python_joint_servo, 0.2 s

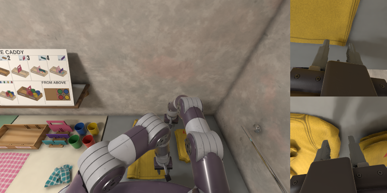R joints -1 69 9 67 0 35 6, 556 -178 839, 0 0 -100, -8 -100 0, 41. L joints -50 43 37 90 47 14 4, 258 -107 834, -13 -11 -98, 0 -99 11, 40. Torso joints 786. Base. Camera 25 -2 1666, 72 0 -70, 0 -100 0
right.servo_j([-0.023, 1.202, 0.163, 1.163, 0.002, 0.616, 0.105])
right.gripper.move(0.041)
left.servo_j([-0.875, 0.758, 0.652, 1.562, 0.817, 0.238, 0.063])
left.gripper.move(0.040)
torso.move(0.786)
base.move(0.000, 0.000, 0.000)

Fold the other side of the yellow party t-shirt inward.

right.servo_j([-0.023, 1.204, 0.161, 1.160, 0.003, 0.619, 0.108])
left.servo_j([-0.873, 0.754, 0.658, 1.557, 0.823, 0.241, 0.056])
